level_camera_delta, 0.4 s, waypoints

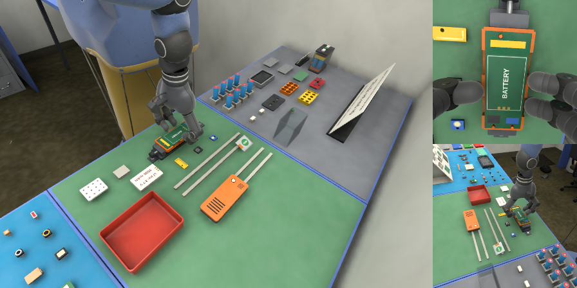R -74 485 470, -2 100 1, -76 -2 65, 44, tips 0 -34 159, 15 33 160, -15 33 160. Camera 1325, 6 75 66, 100 -8 0

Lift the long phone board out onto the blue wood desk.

R500505500499500499499t500500500i500500500m500500500
